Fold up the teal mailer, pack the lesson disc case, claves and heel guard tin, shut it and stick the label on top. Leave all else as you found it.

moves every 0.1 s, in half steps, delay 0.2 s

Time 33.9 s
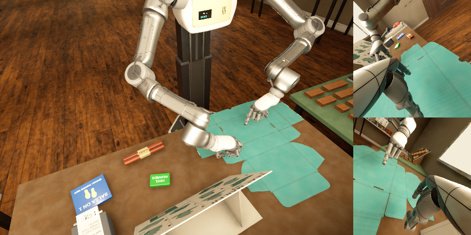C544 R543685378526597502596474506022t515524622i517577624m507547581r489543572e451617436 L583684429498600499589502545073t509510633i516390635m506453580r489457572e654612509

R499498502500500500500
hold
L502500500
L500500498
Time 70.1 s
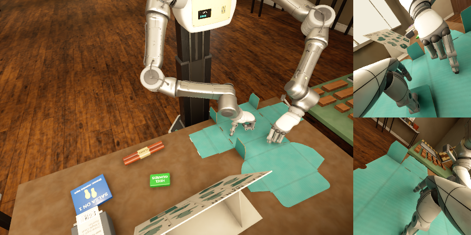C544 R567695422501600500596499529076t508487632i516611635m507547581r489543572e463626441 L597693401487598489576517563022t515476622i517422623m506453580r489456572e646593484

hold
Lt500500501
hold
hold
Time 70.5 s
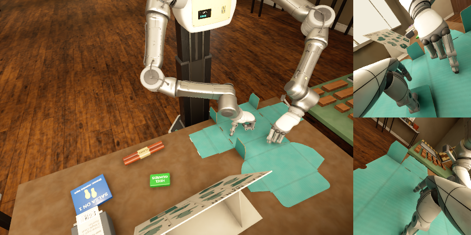C544 R567695422501600500596499529076t508487632i516611635m507547581r489543572e463626441 L597693401487598489576518563022t515476623i517422623m506453580r489456572e646593484

hold
Lt500501500
hold
hold
Lt500501499
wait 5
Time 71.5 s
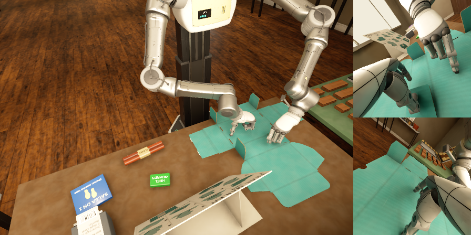C544 R567695422501600500596499529076t508487632i516611635m507547581r489543572e463626441 L597693401487598489576518563023t515476622i517422623m506453580r489456572e646593484

Lt500501501
hold
hold
hold
hold
Lt500499500
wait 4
L527468510
L555436522
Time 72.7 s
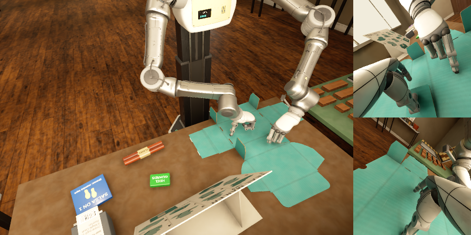C544 R567695422501600500596499529076t508487632i516611635m507547581r489543572e463626441 L597693401487598489576518563023t515476622i517422623m506453580r489456572e646593484

L568418527
L563422532e560434537
L561446549
L560474570
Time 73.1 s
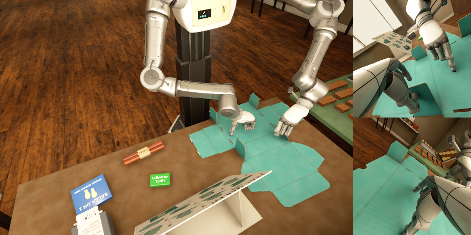C544 R567695422501600500596499529076t508487632i516611635m507547581r489543572e463626441 L607680405487598488575518563022t515476622i517422623m506453580r489456572e659580491

L559496585
L556508589
L554522588500500502500e540518583
L550532583499500504500e533532587
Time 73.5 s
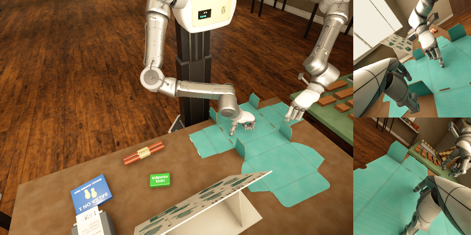C544 R567695422501600500596499529076t508487632i516611635m507547581r489543572e463626441 L620675421487598488575518563022t515476622i517422623m506453580r489456572e671575507

L547538575497500505500
L543542568497500507500
L539542559497500507500
L533540552497500505500
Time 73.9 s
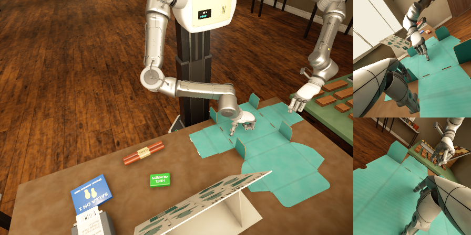C544 R567695422501600500596499529076t508487632i516611635m507547581r489543572e463626441 L630682438485598486575521563022t515476622i517422623m506453580r489456572e676584525

L529536544497500503500
L523532536499500504500
L514534523499500502500e492530518
L505534511
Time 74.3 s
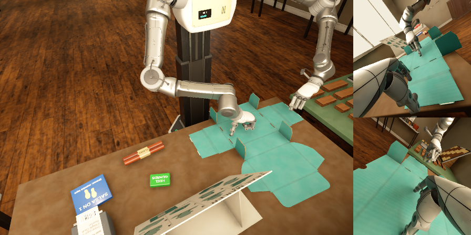C544 R567695422501600500596499529076t508487632i516611635m507547581r489543572e463626441 L637690449481597483574525562022t515476622i517422623m506453580r489456572e676593537

L500530502
L500522498
L498512499
hold
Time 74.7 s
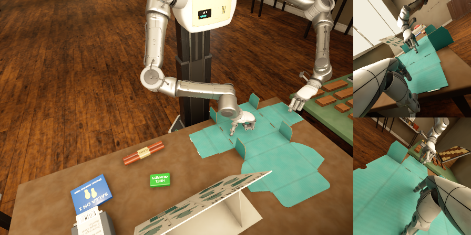C544 R567695422501600500596499529076t508487632i516611635m507547581r489543572e463626441 L639696451480596483574526562022t515476622i517422623m506453580r489456572e674598537

Lt500502501
hold
hold
hold
Lt500503502
